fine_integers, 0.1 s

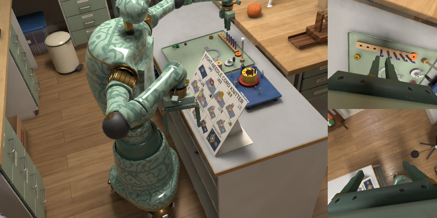R 344 -399 283, 10 -41 -91, -96 -26 1, 110. L 509 591 117, 0 0 -100, 45 -90 0, 17. Base. Camera 512 -1316 1241, -18 71 -68, 98 13 -12
34447,-39901,28318,22540,-17134,4805,11000,50895,59109,11726,30555,7179,69,1681,0,0,0

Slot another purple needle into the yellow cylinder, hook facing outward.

34449,-39912,28312,22542,-17135,4804,11000,50802,59122,9675,30603,7330,4,1681,15,-3,1
